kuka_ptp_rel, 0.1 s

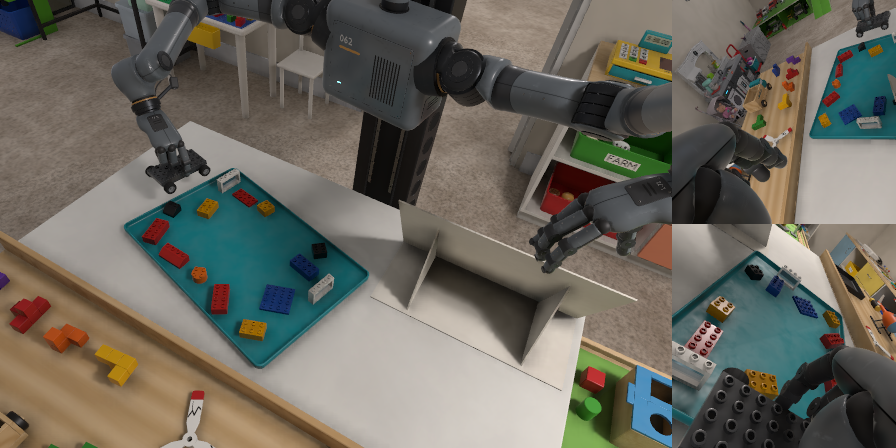R joints 26 87 -31 112 116 -58 -53, 496 -291 855, 1 1 -100, 26 96 2, 37, tips 17 10 124, 27 83 125, 6 45 64, -14 43 56. L joints 42 98 -7 67 122 -104 -51, 462 560 1161, 0 0 -100, -62 78 0, 96, tips 17 13 122, 29 -106 123, 6 -107 125, -18 -107 121. Torso joints 577. Base. Camera 1008 502 1607, -59 -36 -72, -59 80 8

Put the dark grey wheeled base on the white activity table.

R: PTP_REL {A1 -1.40, A2 0.21, A3 0.66, A4 -2.53, A5 1.43, A6 -0.94, A7 -3.40}
R: GRIP(22.2)
R: SET_thumb({thumb_x -0.2, thumb_y -1.0, thumb_z 0.4})
R: SET_index({index_x 0.0, index_y 1.7, index_z 0.8})
